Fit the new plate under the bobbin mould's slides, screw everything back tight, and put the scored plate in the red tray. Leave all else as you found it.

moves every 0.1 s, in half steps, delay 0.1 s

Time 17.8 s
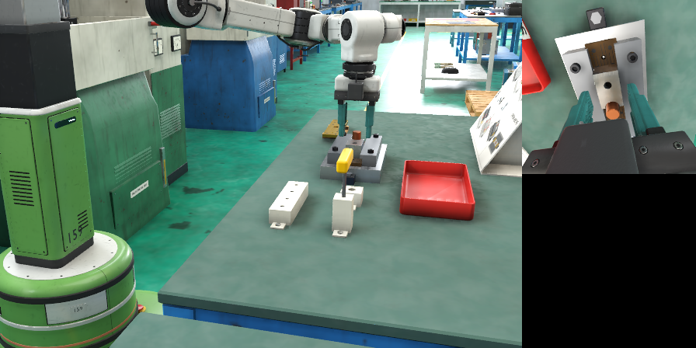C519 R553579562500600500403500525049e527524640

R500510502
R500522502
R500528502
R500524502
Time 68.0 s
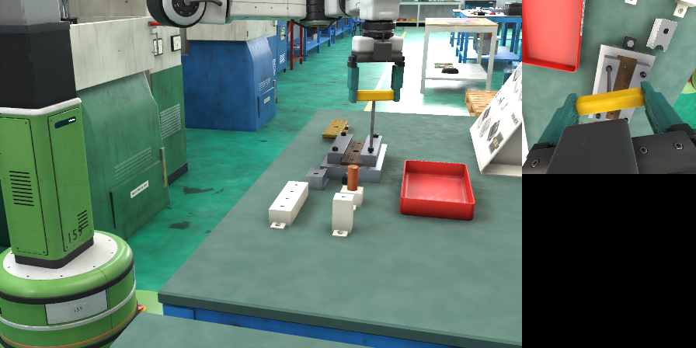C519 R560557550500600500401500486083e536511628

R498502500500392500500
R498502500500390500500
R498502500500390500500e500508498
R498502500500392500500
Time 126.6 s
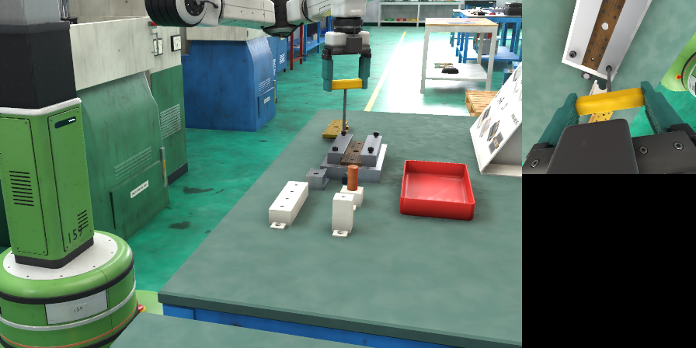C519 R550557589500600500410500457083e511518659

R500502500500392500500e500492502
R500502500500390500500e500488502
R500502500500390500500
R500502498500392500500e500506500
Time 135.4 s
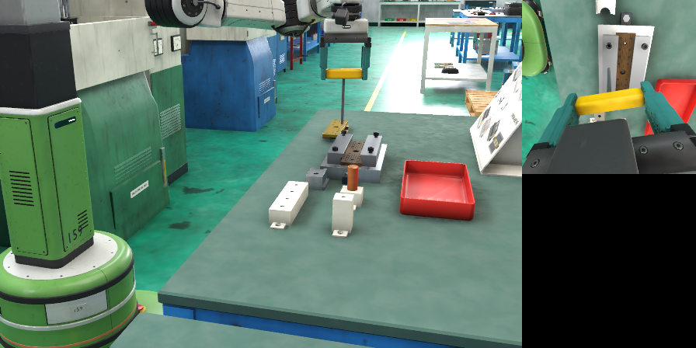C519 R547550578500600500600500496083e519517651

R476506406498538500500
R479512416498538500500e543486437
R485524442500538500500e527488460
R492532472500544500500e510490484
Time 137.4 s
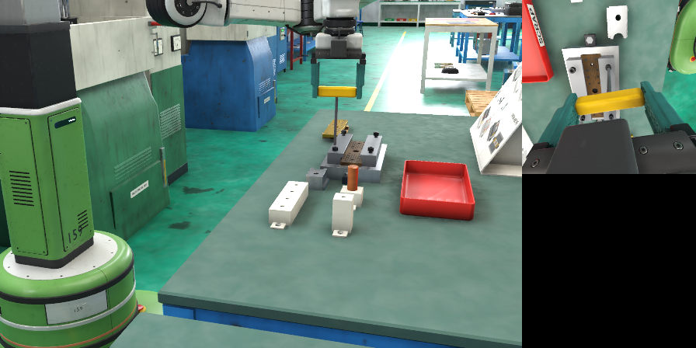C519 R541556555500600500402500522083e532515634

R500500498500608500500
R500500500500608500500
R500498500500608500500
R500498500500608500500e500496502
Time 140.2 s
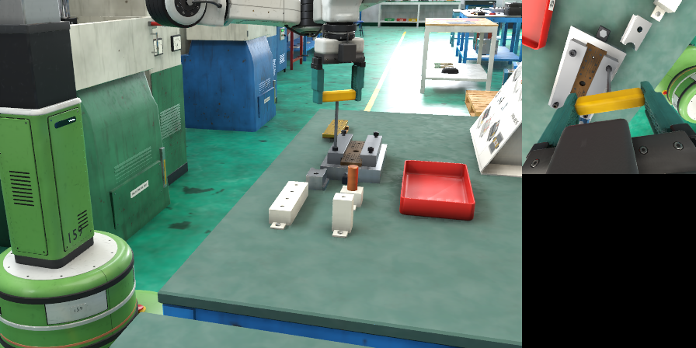C519 R541558555500600500412500453083e531515635

R498502500500392500500
R500502500500392500500
R500502500500392500500e500502498
R500502500500390500500
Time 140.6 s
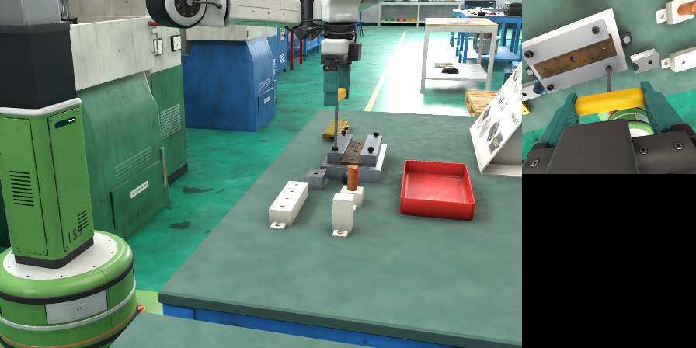C519 R541558555500600500473500404083e531516635

R500502500500390500500
R500502500500392500500e500494502
R500502500500392500500e500484504
R498502500500392500500
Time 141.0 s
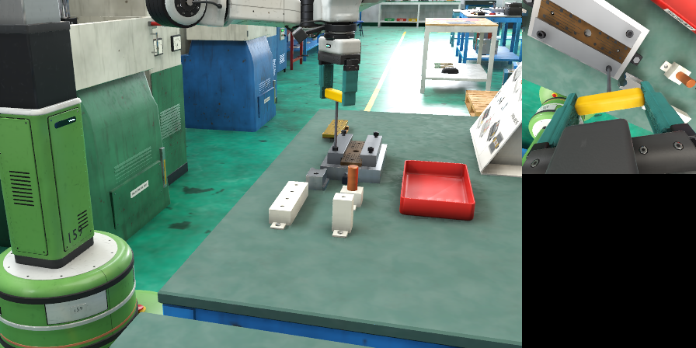C519 R541558555500600500551500414083e531516635

R500502500500392498500
R500502500500392500500e500502498
R500500500500402500500
R500492500500450500500
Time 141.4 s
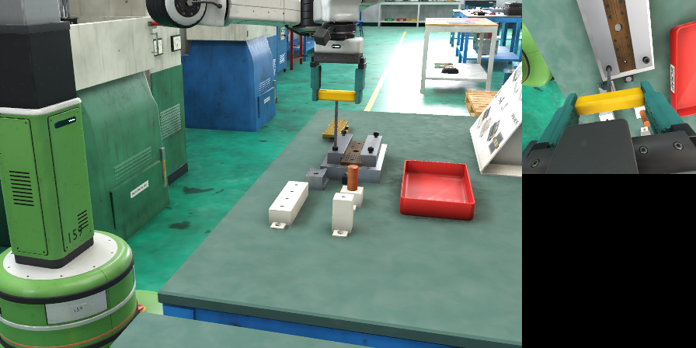C519 R541558554500600500595500468083e531515635

R500482500500506500500e502508494
R500482500500558500500e502504496
R500494500500592498500
R498500500500606500500
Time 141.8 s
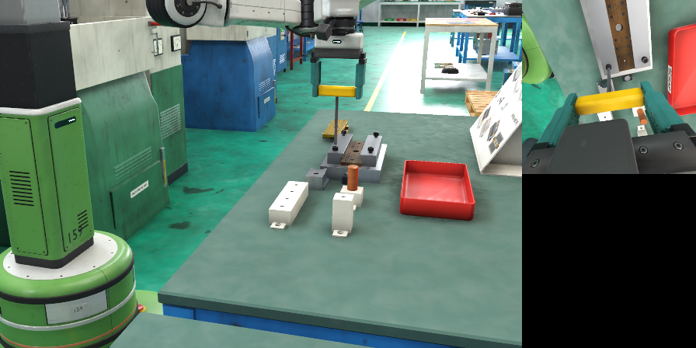C519 R541555554500600500593500462083e532516634

R498500500500608500500e500494500
R500498500500608500500
R500498502500606500500
R500498500500606500500e500494500
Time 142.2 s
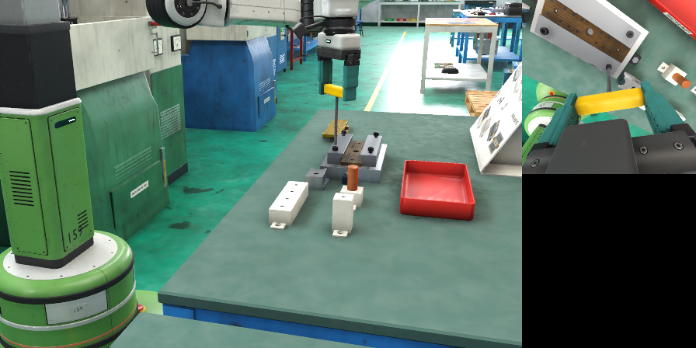C519 R541555555500600500537500407083e532516634

R500500500500608500500
R500500500500608500500
R500500500500608500500e500496500
R500498500500608500500
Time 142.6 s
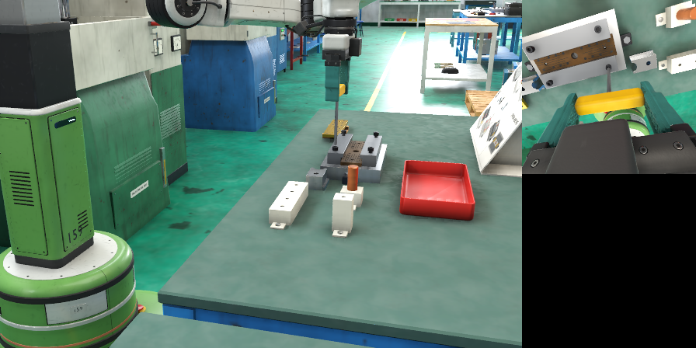C519 R541556555500600500468500405083e531516635

R500498500500608500500
R500498500500608500500
R500498500500608498500
R500500500500608498500
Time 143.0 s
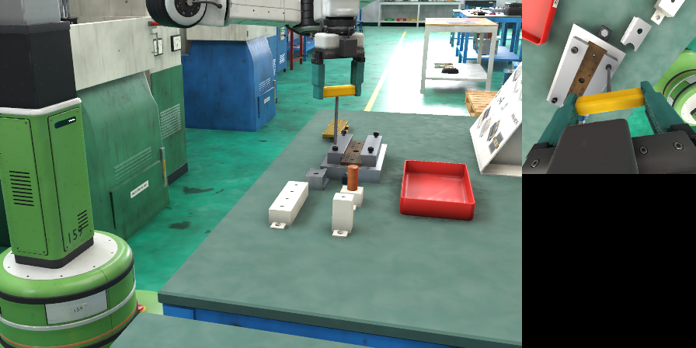C519 R541555555500600500406500467083e532515635

R500500500500608500500
R500500500500608500500
R500498500500608500500e500492502
R500498500500608500500
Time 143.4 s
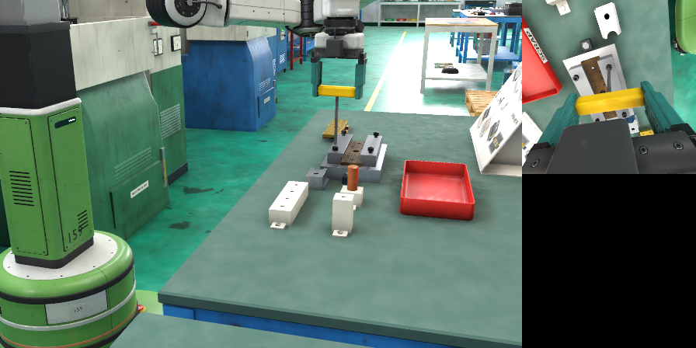C519 R541556555500600500407500536083e532516634

R500500500500608500500
R500500498500608500500
R498498498500606498500e500494502
R498498500500606498500
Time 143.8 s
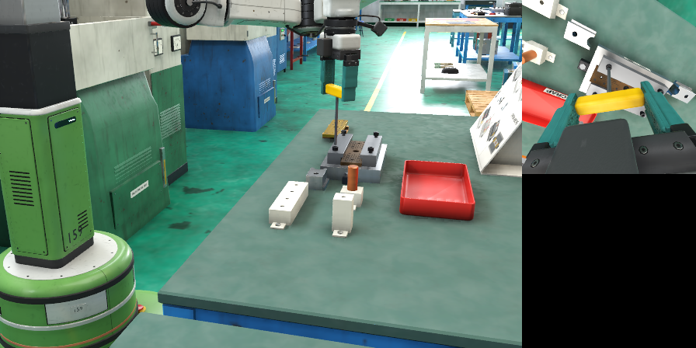C519 R541556554500600500471500596083e532516634

R500500500500608500500
R500500500500608500500
R500498500500600500500
R500498500500564500500
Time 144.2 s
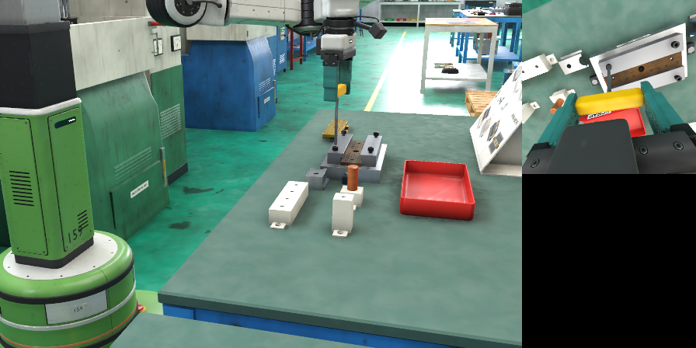C519 R541556554500600500548500588083e532515634

hold
R498500500500504500500
hold
hold
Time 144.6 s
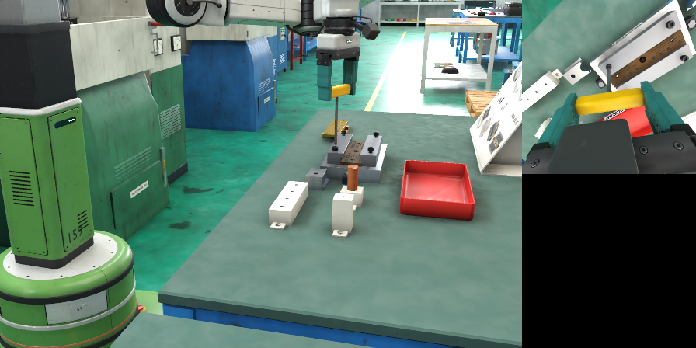C519 R541556554500600500564500577083e532516634

R500504500
R498508500500498500500e500492500
R498510500500492500500
R500510500500478500500
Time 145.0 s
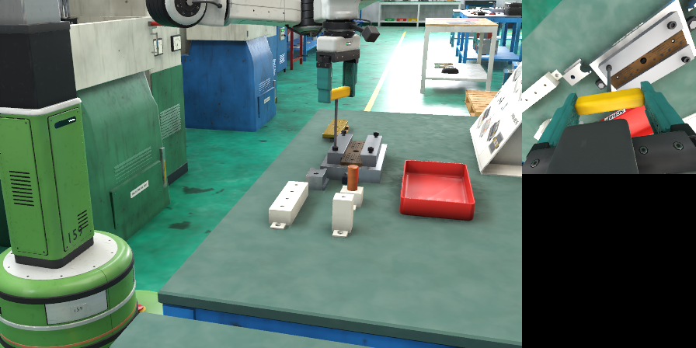C519 R541557554500600500563500577083e532515634

R500508500500444502500
R500502500500410500500
R500502500500396500500e500504498
R500502500500392500500
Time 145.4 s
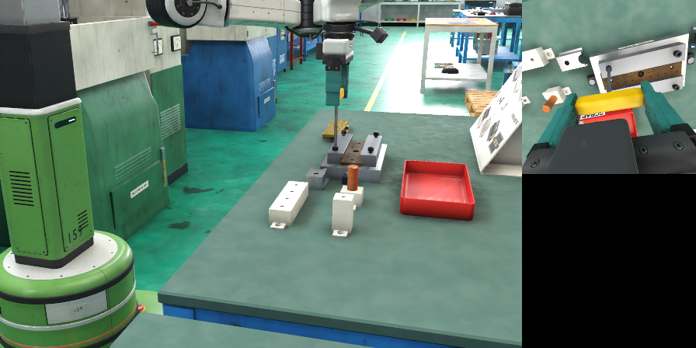C519 R541558554500600500529500596083e531516634

R500502500500390500500e500488502
R498502500500390500500
R498502500500390500500e498498506
R500502500500392500500
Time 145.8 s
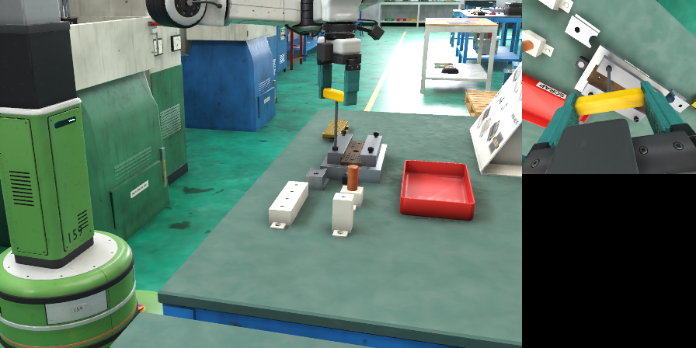C519 R541558555500600500442500581083e531515635

R500502500500392500500e500504500
R498502500500392500500
R498502502500390500500e498508504
R498502500500390502500
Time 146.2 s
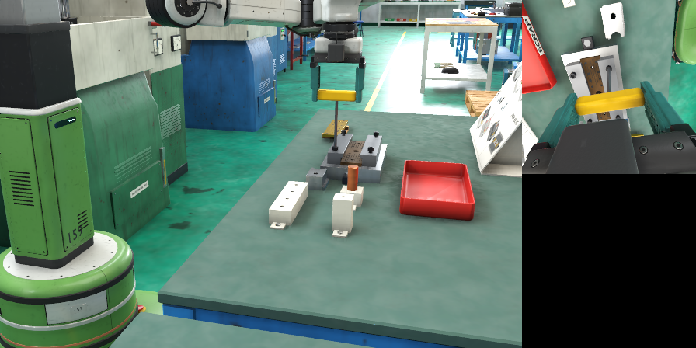C519 R541558555500600500401500514083e531516635

R500502500500392502500e500504500
R498502500500392500500e500496502
R498502500500390500500e500488502
R498502500500392500500
